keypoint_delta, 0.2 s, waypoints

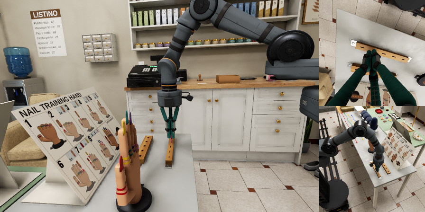R 37 318 742, 0 100 0, 80 0 -60, 3. Base. Camera 1127, -1 24 97, 100 4 0

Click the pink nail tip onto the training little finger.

R500501500504500497496500503 B500500500
